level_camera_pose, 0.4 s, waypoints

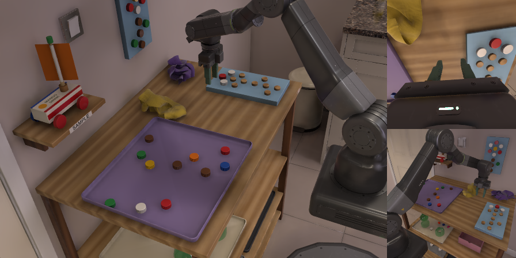R 24 806 1357, 0 100 0, 49 0 87, 44. Base. Camera 1750, -3 61 79, 100 6 0
R506701589500600500549500587044 B500500500

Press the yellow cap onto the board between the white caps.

R487701557500600500548500588044
